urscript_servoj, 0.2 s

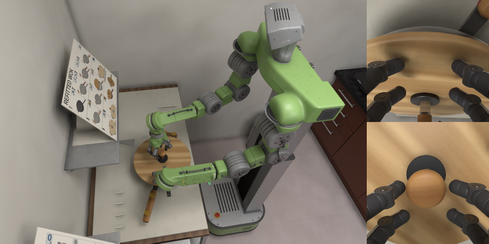R joints -22 0 74 31 49 -133 30, 519 -17 171, -1 0 -100, 75 66 0, 47, tips 19 -32 147, 18 31 146, -18 30 146, -18 -30 146. L joints 6 -16 74 40 74 -123 -136, 506 109 135, 1 -52 -86, 100 3 0, 50, tips 18 33 146, 18 -33 147, -18 -33 147, -18 33 147. Torso joints 795. Base. Camera 539 723 1327, -12 -62 -78, -99 16 2
servoj([-0.3880, -0.0067, 1.2954, 0.5385, 0.8567, -2.3130, 0.5163]) # right
rq_move(161) # right
set_thumb([0.019, -0.032, 0.147]) # right
set_index([0.018, 0.031, 0.146]) # right
set_middle([-0.018, 0.030, 0.146]) # right
set_ring([-0.018, -0.030, 0.146]) # right
servoj([0.0980, -0.2745, 1.2983, 0.6929, 1.2989, -2.1538, -2.3738]) # left
rq_move(154) # left
set_thumb([0.018, 0.033, 0.146]) # left
set_index([0.018, -0.033, 0.147]) # left
set_middle([-0.018, -0.033, 0.147]) # left
set_ring([-0.018, 0.033, 0.147]) # left
set_torso([0.795])
set_base([0.000, 0.000, 0.0000])

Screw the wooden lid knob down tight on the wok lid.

servoj([-0.3967, 0.0419, 1.2034, 0.6055, 0.8820, -2.3483, 0.0437]) # right
rq_move(162) # right
set_thumb([0.019, -0.031, 0.147]) # right
set_middle([-0.018, 0.031, 0.147]) # right
set_ring([-0.018, -0.031, 0.146]) # right
servoj([0.0992, -0.2833, 1.2840, 0.7053, 1.2900, -2.1340, -2.3951]) # left
rq_move(147) # left
set_thumb([0.019, 0.033, 0.146]) # left
set_index([0.018, -0.037, 0.148]) # left
set_base([0.000, 0.000, 0.0002])
